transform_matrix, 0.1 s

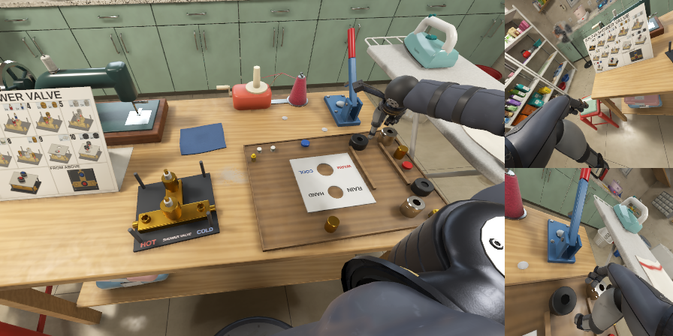R 427 -678 88, 0 1 -100, 46 -89 -1, 59, tips 15 10 124, 24 84 125, 6 84 125, -10 40 66, -21 39 59. L 291 466 314, 0 0 -100, -98 -18 0, 96, tips 15 12 123, 21 -106 124, 4 -106 125, -13 -107 122, -28 -104 102. Base. Head -30 50. Camera 117 -39 592, 56 -32 -77, -50 -87 0
right matrix: 0.887 0.462 -0.004 0.427 0.462 -0.887 0.007 -0.678 -0.001 -0.008 -1.000 0.088; gripper: 0.059; thumb: 0.015 0.010 0.124; index: 0.024 0.084 0.125; middle: 0.006 0.084 0.125; ring: -0.010 0.040 0.066; little: -0.021 0.039 0.059
left matrix: 0.183 -0.983 -0.003 0.291 -0.983 -0.183 0.000 0.466 0.000 0.003 -1.000 0.314; gripper: 0.096; thumb: 0.015 0.012 0.123; index: 0.021 -0.106 0.124; middle: 0.004 -0.106 0.125; ring: -0.013 -0.107 0.122; little: -0.028 -0.104 0.102
base: 0.000 0.000 0.000
head: -0.525 0.874

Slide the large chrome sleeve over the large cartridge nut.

right matrix: 0.888 0.461 -0.002 0.416 0.461 -0.888 0.002 -0.724 -0.001 -0.003 -1.000 0.083; index: 0.024 0.083 0.125
left matrix: 0.183 -0.983 -0.004 0.291 -0.983 -0.183 0.000 0.466 -0.001 0.004 -1.000 0.314
